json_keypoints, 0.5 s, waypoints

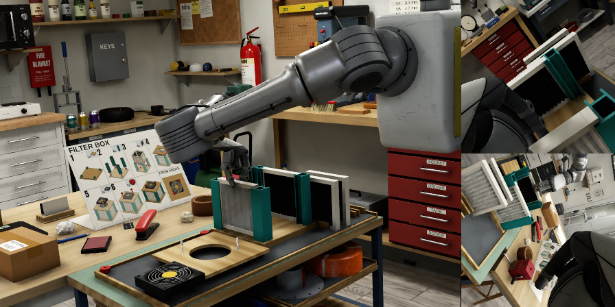R 624 -521 342, 57 1 -82, 5 100 5, 25, tips 14 22 134, 16 80 135, 7 47 80, -11 43 71. L 617 80 185, -2 -3 -100, 3 100 -3, 15, tips 16 -34 134, 25 -65 135, 7 -65 135, -11 -47 60. Base. Camera -586 1201 617, 72 -66 -21, -69 -73 -7
{"right": {"points": [556.2, -522.7, 440.7, 623.3, -543.9, 341.0, 625.5, -499.0, 343.0], "thumb": [13.9, 22.2, 134.5], "index": [16.2, 79.7, 135.0], "middle": [6.7, 47.0, 79.8], "ring": [-10.7, 43.2, 70.9]}, "left": {"points": [618.9, 83.9, 304.6, 617.1, 97.5, 184.1, 616.1, 63.0, 185.2], "thumb": [15.9, -34.1, 133.7], "index": [25.2, -64.9, 135.4], "middle": [6.5, -64.7, 135.0], "ring": [-11.1, -46.6, 59.9]}, "base": [0.0, 0.0, 0.000]}

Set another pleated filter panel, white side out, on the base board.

{"right": {"points": [556.0, -522.7, 440.5, 623.0, -544.3, 340.7, 625.2, -499.3, 342.7], "thumb": [14.0, 21.5, 133.6], "index": [16.2, 79.3, 135.0], "middle": [6.6, 47.1, 80.0], "ring": [-10.9, 43.5, 70.2]}, "left": {"points": [619.6, 83.5, 295.0, 617.4, 90.5, 174.8, 616.9, 70.5, 175.3], "thumb": [14.9, -40.6, 132.2], "index": [24.9, -61.8, 134.4], "middle": [6.6, -61.2, 134.0], "ring": [-11.1, -46.1, 60.2]}, "base": [0.0, 0.1, 0.000]}
